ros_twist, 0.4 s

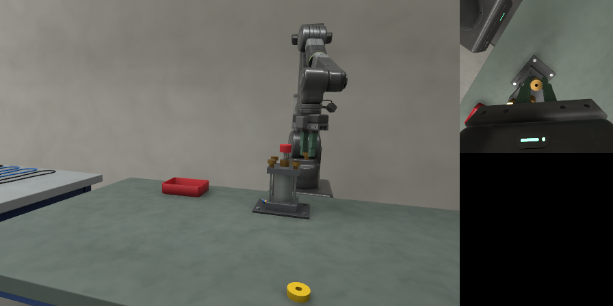R 381 21 185, 0 0 -100, 69 73 0, 23. Base. Camera 1302 32 300, -95 -28 -14, -28 96 3

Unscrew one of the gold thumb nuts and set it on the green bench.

twist: {linear: {x: -0.004, y: 0.173, z: -0.148}, angular: {x: -0.01, y: 0.01, z: -2.03}}
gripper: {position: 0.000}
cmd_vel: {linear: {x: 0.000, y: 0.000}, angular: {z: 0.000}}
